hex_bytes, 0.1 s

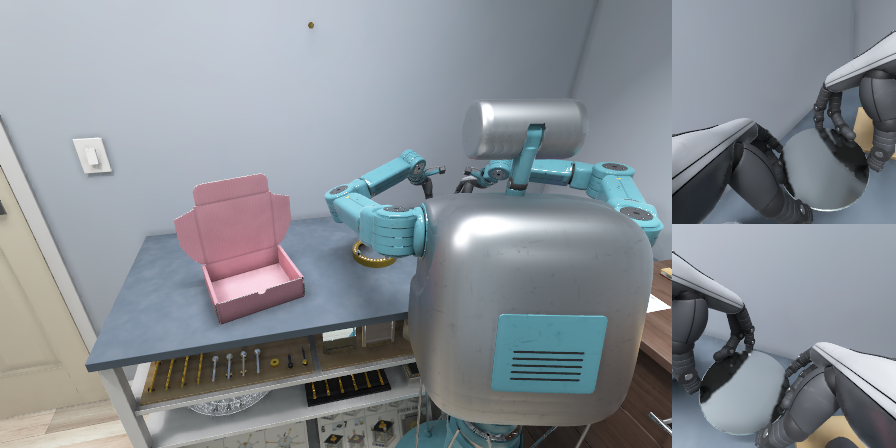R 432 562 1181, -36 93 2, 8 1 100, 52, tips 12 -1 124, 14 94 125, 6 39 111. L 341 560 1194, 35 93 -7, -20 0 -98, 53, tips 13 1 124, 14 -93 125, 5 -41 110. Base. Camera 644, 0 48 88, 100 1 0

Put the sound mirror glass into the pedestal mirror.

8008008008008008007AA8008008008008008008008008008008008008008008007808008008008008008008008008008008008B3
